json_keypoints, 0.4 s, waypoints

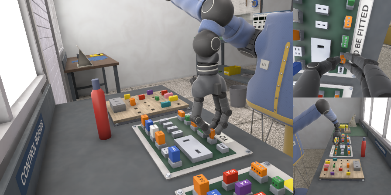R 602 241 1000, -2 2 -100, -99 -13 2, 8, tips 0 -15 176, 15 15 178, -15 16 178. Base. Camera 932 838 1330, -21 -93 -30, -96 25 -11
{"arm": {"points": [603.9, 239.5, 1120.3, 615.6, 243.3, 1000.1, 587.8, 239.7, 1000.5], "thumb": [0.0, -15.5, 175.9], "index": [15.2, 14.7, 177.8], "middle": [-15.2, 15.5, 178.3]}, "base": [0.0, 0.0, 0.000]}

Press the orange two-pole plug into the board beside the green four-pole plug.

{"arm": {"points": [603.1, 239.1, 1113.1, 610.9, 242.5, 993.0, 591.0, 239.9, 993.3], "thumb": [0.0, 5.1, 166.4], "index": [15.2, -1.4, 170.7], "middle": [-15.2, -4.5, 169.8]}, "base": [0.0, -0.1, 0.000]}
